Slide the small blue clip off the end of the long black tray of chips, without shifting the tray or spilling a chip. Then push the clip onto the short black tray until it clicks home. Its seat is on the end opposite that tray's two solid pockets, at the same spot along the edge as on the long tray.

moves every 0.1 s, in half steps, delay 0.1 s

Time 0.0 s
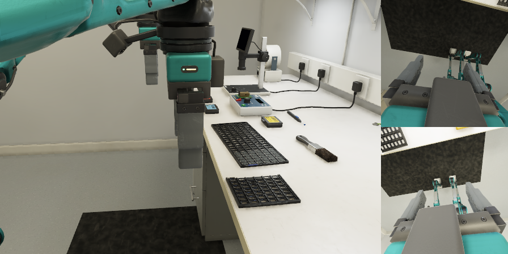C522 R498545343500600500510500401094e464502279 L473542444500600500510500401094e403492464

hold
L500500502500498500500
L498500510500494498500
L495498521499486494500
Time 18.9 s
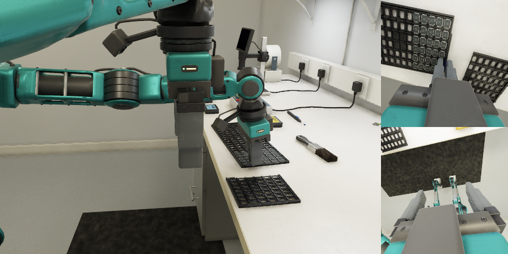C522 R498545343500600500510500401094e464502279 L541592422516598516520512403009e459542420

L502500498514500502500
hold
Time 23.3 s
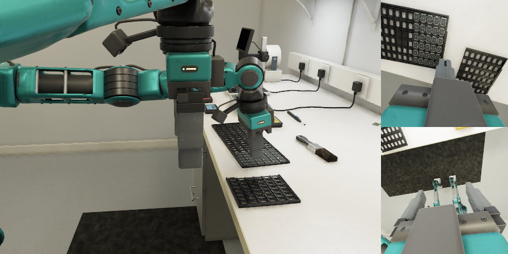C522 R498545343500600500510500401094e464502279 L540585419517598512520508402003e459541421

hold
L499500496
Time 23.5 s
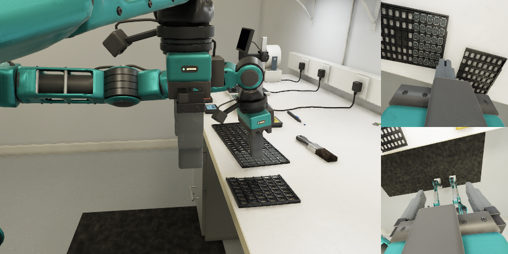C522 R498545343500600500510500401094e464502279 L540585419517598512519508402003e458541421

L494500473497500504500
L490502444495502507500
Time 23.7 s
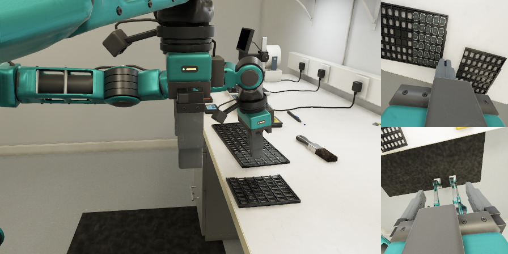C522 R498545343500600500510500401094e464502279 L540585418517598512520508402003e458541421

L488500423495504509500
L485500415495504509500
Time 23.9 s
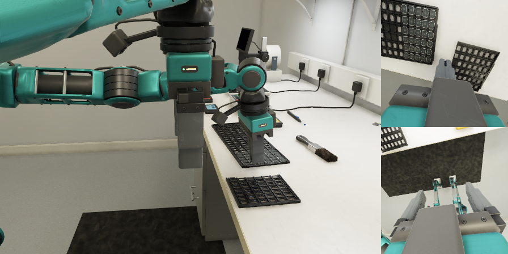C522 R498545343500600500510500401094e464502279 L539585411514599509518507402003e459541419

L483502412493502509500
L483506414492502511500
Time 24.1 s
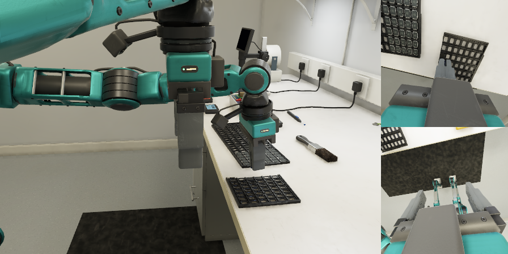C522 R498545343500600500510500401094e464502279 L537585401510599507517505402003e460541414

L484510419493504509500
L485510425495504507500
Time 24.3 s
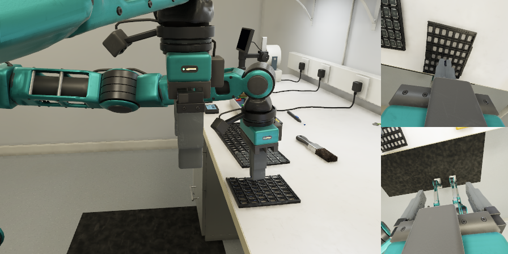C522 R498545343500600500510500401094e464502279 L535586391506600504516503401003e461540408

L489516442495502507500
L493516456
